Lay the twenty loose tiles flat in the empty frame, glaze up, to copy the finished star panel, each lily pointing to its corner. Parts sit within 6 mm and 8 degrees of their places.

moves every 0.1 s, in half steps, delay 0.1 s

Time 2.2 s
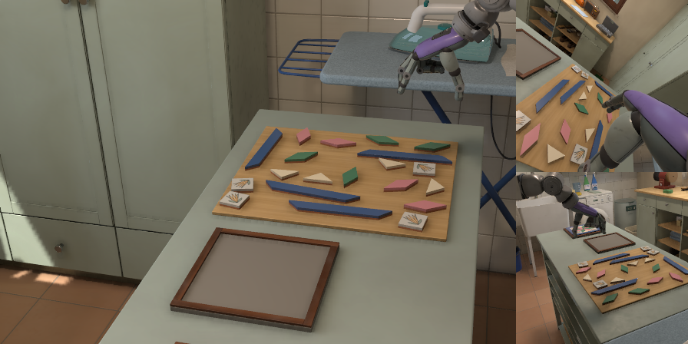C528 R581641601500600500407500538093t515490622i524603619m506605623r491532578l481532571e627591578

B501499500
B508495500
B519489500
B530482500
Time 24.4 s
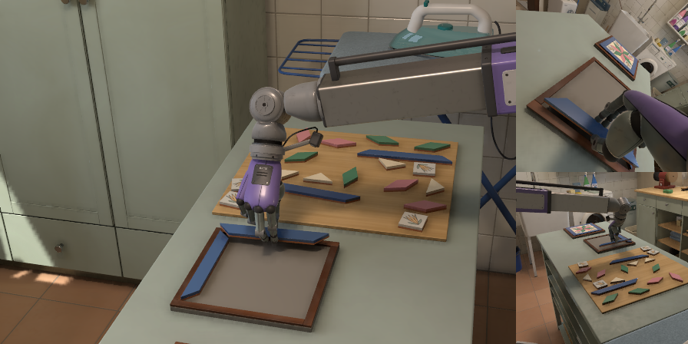C528 R500686548503599512473513404020t515530621i524565623m506565623r492528564l483531557e526627563

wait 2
R502504500500502500500
R504510502500504502500
R504514502
R504514500
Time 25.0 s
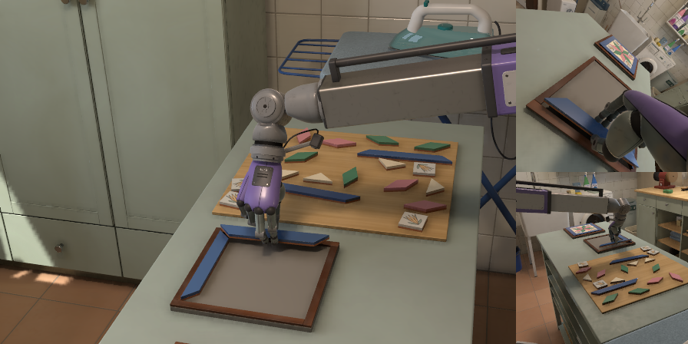C528 R500687548503599512472513405020t515530621i524565623m506565623r492528564l483531557e527629563

R502512500
R500508500t503514496i498491498m500492497
hold
hold
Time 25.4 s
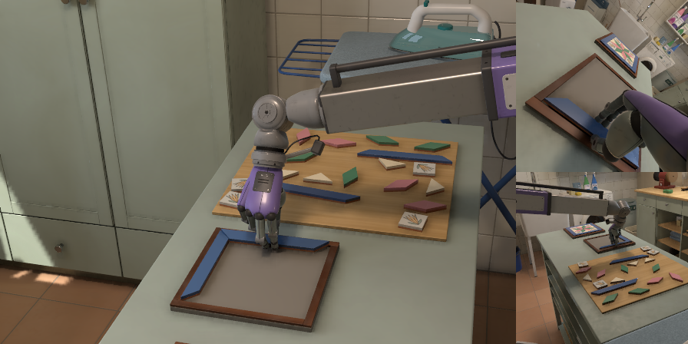C528 R500690548503599512472512405020t515530622i524565623m507565623r492528564l483531557e526631563

hold
Rt501508498i499496499m500497499r500500499
R502496500t500500499i501500500m500501500r500500501
Rt500499500i500501500r499500500
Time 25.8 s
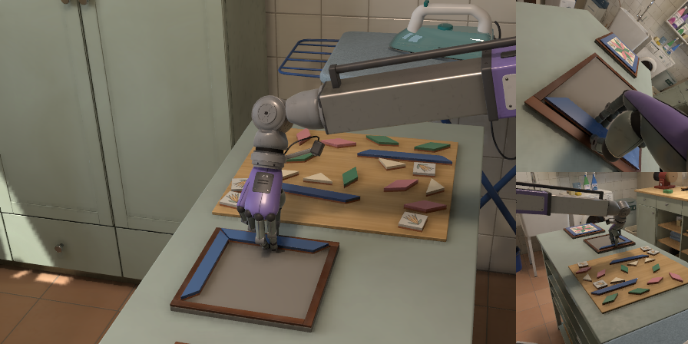C528 R500690548503599512472512405021t516529622i523565623m507565623r492528564l483531557e527631563

Rm500501500r500500499
Rt500499500i500501500m500501500r500500499
Ri500502500
Rt500497500i500503500m500503500
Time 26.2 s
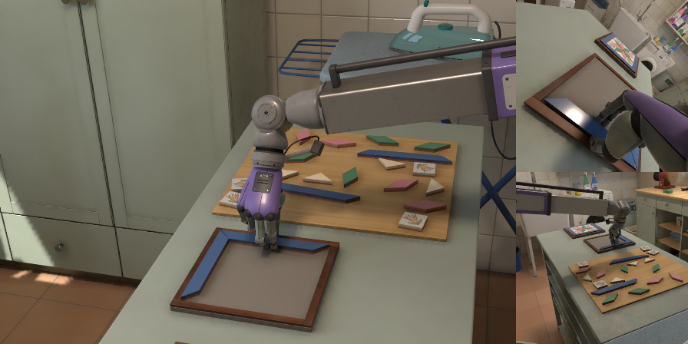C528 R500690548503599512472512405024t515528622i524567623m507567623r492528565l483531557e527631563

Ri500503500r500501504l500500502
Rm500503500r500501506l500500509
Rl500500507
Ri500501500m499501500r499502506l500500506
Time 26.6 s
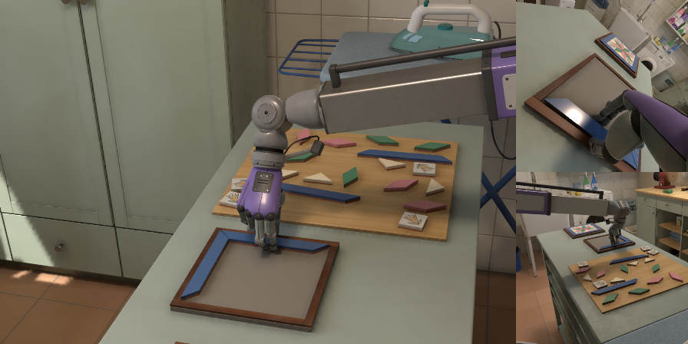C528 R500690548503599512472512405029t515525622i524570623m507570623r492529571l483530563e527631563

R504496504r499502505l500501506
R507498513r499502504
R506498515r500501503l500502505
Rr500500502l500501502
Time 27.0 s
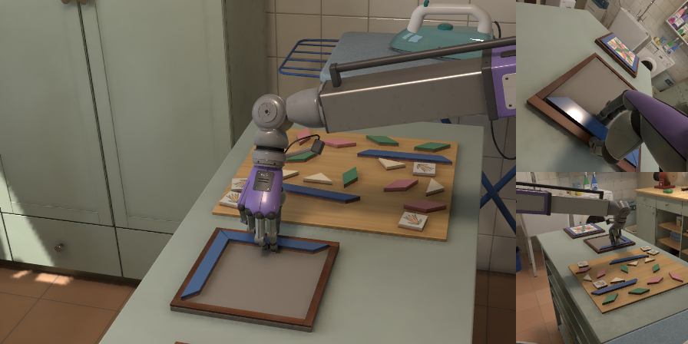C528 R500690550503599512472512405030t515525622i524571623m506571623r491531577l482531568e527631565

R504496502l500501502
R502494496
R500488496
R500476496
